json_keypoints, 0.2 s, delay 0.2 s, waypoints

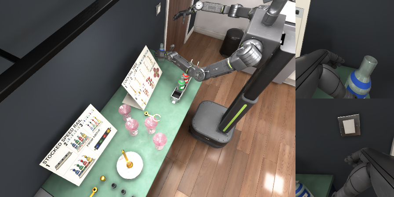R 664 -266 271, 13 76 -64, 98 -17 0, 81, tips 13 -11 103, 18 88 105, 3 90 105, -10 90 102, -23 85 87. L 683 17 137, 32 -74 -59, -92 -40 0, 81, tips 13 11 103, 17 -89 104, 3 -89 106, -10 -91 102, -23 -87 86. Base. Camera 185 1083 1205, 29 -46 -84, -87 -49 -3
{"right": {"points": [647.8, -356.8, 348.3, 614.3, -257.3, 271.3, 713.4, -274.7, 271.5], "thumb": [12.8, -10.6, 103.2], "index": [17.7, 87.7, 104.7], "middle": [3.0, 90.0, 105.4], "ring": [-10.2, 90.4, 102.5], "little": [-22.8, 85.4, 87.0]}, "left": {"points": [644.5, 106.0, 207.3, 636.9, -2.9, 136.6, 729.2, 37.0, 136.6], "thumb": [12.7, 10.6, 103.1], "index": [17.5, -89.1, 104.2], "middle": [3.0, -89.1, 105.6], "ring": [-10.2, -90.6, 102.5], "little": [-23.3, -86.9, 86.3]}, "base": [0.0, 0.0, 0.000]}

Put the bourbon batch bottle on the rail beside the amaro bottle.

{"right": {"points": [648.2, -356.6, 348.1, 614.7, -257.2, 271.1, 713.8, -274.6, 271.2], "thumb": [12.9, -11.3, 103.6], "index": [17.7, 88.9, 105.0], "middle": [3.0, 90.1, 105.4], "ring": [-10.1, 90.5, 102.4], "little": [-23.5, 88.1, 85.2]}, "left": {"points": [648.7, 95.5, 199.2, 644.5, -12.0, 128.5, 729.8, 24.9, 128.5], "thumb": [12.7, 0.6, 104.1], "index": [17.4, -84.1, 105.2], "middle": [3.0, -85.1, 104.6], "ring": [-10.2, -85.6, 102.5], "little": [-23.3, -82.9, 88.3]}, "base": [0.4, -0.4, 0.000]}
